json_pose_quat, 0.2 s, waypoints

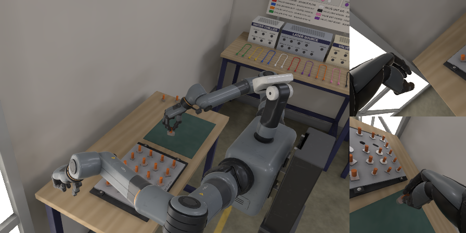R 508 -145 109, 1 -1 -100, 75 67 0, 4, tips 17 35 123, 24 54 125, 6 56 125, -13 42 57. L 522 456 187, 0 1 -100, -100 0 0, 23, tips 17 -27 124, 25 -66 125, 6 -66 124, -13 -40 66. Base. Camera -109 901 1043, 41 -71 -58, -82 -56 10
{"right": {"position": [0.508, -0.145, 0.109], "rotation": [0.005, 0.409, 0.913, -0.002], "gripper": 0.004, "thumb": [0.017, 0.035, 0.123], "index": [0.024, 0.054, 0.125], "middle": [0.006, 0.056, 0.125], "ring": [-0.013, 0.042, 0.057]}, "left": {"position": [0.522, 0.456, 0.187], "rotation": [0.002, -0.707, 0.707, 0.002], "gripper": 0.023, "thumb": [0.017, -0.027, 0.124], "index": [0.025, -0.066, 0.125], "middle": [0.006, -0.066, 0.124], "ring": [-0.013, -0.040, 0.066]}, "base": [0.000, 0.000, 0.000]}

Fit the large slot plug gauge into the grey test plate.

{"right": {"position": [0.490, -0.097, 0.109], "rotation": [0.005, 0.332, 0.943, -0.001], "gripper": 0.000, "thumb": [0.018, 0.043, 0.121], "index": [0.024, 0.051, 0.123], "middle": [0.006, 0.052, 0.123], "ring": [-0.013, 0.042, 0.056]}, "left": {"ring": [-0.013, -0.041, 0.066]}}
